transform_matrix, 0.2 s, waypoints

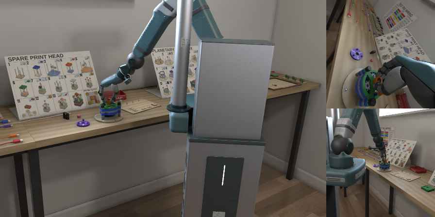R 230 485 93, 19 5 -98, 14 99 8, 16, tips 16 33 123, 23 62 125, 6 64 124. Base. Camera -1191 221 558, 94 1 -33, 2 -100 4
matrix: -0.973 0.137 0.186 0.230 0.149 0.988 0.051 0.485 -0.177 0.077 -0.981 0.093; gripper: 0.016; thumb: 0.016 0.033 0.123; index: 0.023 0.062 0.125; middle: 0.006 0.064 0.124
base: 0.000 0.000 0.000

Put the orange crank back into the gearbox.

matrix: -0.973 0.101 0.208 0.230 0.112 0.993 0.043 0.484 -0.202 0.065 -0.977 0.093; gripper: 0.001; thumb: 0.016 0.047 0.118; index: 0.023 0.060 0.125; middle: 0.006 0.054 0.121
